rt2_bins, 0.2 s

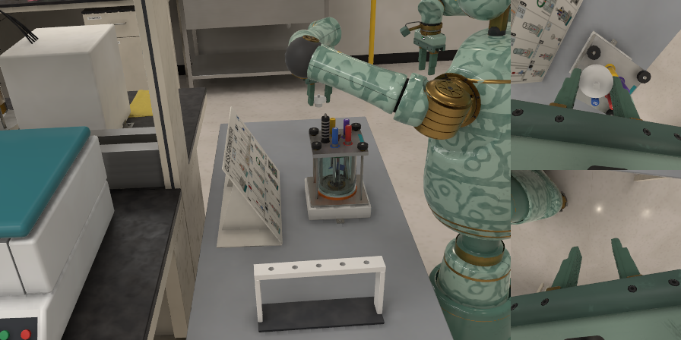R 389 -366 340, 0 0 -100, 88 -48 0, 44. L 506 61 350, 15 -7 -99, -45 -89 0, 42. Base. Camera -416 1252 982, 62 -61 -50, -72 -69 -6

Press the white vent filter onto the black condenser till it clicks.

0 128 128 128 128 128 128 153 114 132 124 128 128 128 180 128 128 128
